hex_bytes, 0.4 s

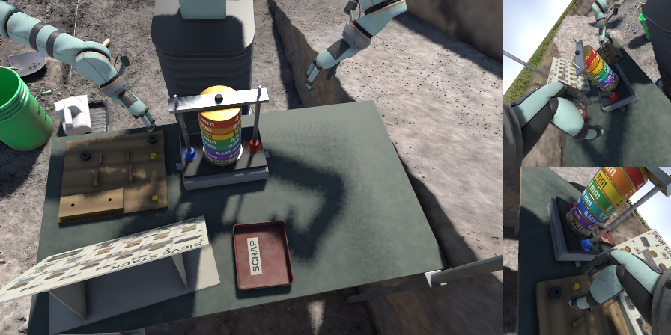R -280 747 530, 1 100 0, 77 -1 -64, 51, tips 13 6 105, 17 71 106, 4 69 105. L 191 565 536, 0 100 0, 86 0 51, 42, tips 13 -12 104, 18 -67 105, 3 -67 105. Base. Camera 1587, 4 89 46, 100 -4 0

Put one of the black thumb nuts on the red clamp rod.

81C7DBB0080080080075C80082A8008007F18008007F18008008008008008008007A1800800800800800800800800800800800800
